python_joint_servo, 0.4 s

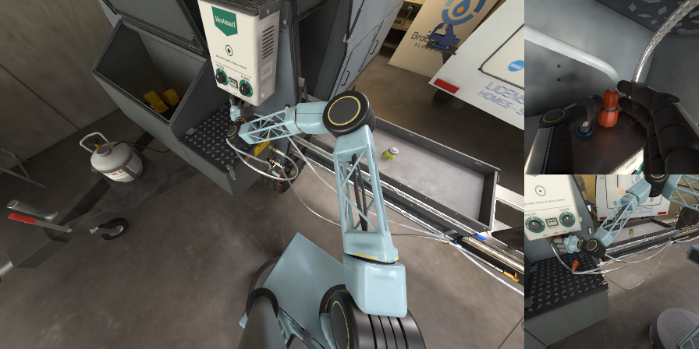R joints -32 69 52 91 16 -76 -149, 596 820 1258, 83 56 -1, -56 82 -10, 25, tips 0 -27 174, 30 17 177, 0 22 177, -30 23 178. Torso joints 718. Base. Camera -6 244 1853, 41 31 -86, 61 -80 0
arm.servo_j([-0.564, 1.200, 0.904, 1.580, 0.286, -1.318, -2.609])
arm.gripper.move(0.025)
arm.move_thumb(0.000, -0.027, 0.174)
arm.move_index(0.030, 0.017, 0.177)
arm.move_middle(0.000, 0.022, 0.177)
arm.move_ring(-0.030, 0.023, 0.178)
torso.move(0.718)
base.move(0.000, 0.000, 0.000)

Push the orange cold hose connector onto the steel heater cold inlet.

arm.servo_j([-0.568, 1.201, 0.905, 1.576, 0.289, -1.318, -2.610])
arm.gripper.move(0.048)
arm.move_thumb(0.000, -0.037, 0.176)
arm.move_index(0.030, 0.034, 0.178)
arm.move_middle(0.000, 0.035, 0.178)
arm.move_ring(-0.030, 0.034, 0.178)
